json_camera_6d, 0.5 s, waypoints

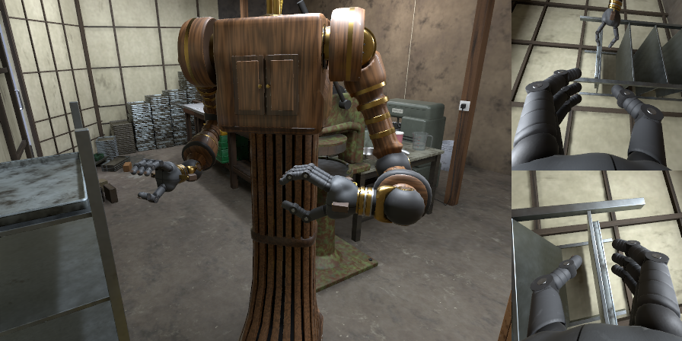R -311 35 917, -39 15 -91, 3 -98 -18, 45, tips 0 -32 145, 23 31 146, 0 31 147, -23 31 147. L 74 47 738, -94 -10 33, 1 94 33, 46, tips 0 32 145, 23 -31 147, 0 -31 146, -23 -31 146. Camera 1426, -3 -94 -33
{"right": {"position": [-0.311, 0.035, 0.917], "rotation": [0.918, 0.100, -0.383, 0.033, -0.984, -0.178], "gripper": 0.045, "thumb": [0.000, -0.032, 0.145], "index": [0.023, 0.031, 0.146], "middle": [0.000, 0.031, 0.147], "ring": [-0.023, 0.031, 0.147]}, "left": {"position": [0.074, 0.047, 0.738], "rotation": [0.344, -0.314, 0.885, 0.014, 0.944, 0.329], "gripper": 0.046, "thumb": [0.000, 0.032, 0.145], "index": [0.023, -0.031, 0.147], "middle": [0.000, -0.031, 0.146], "ring": [-0.023, -0.031, 0.146]}}

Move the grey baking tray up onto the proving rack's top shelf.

{"done": true}
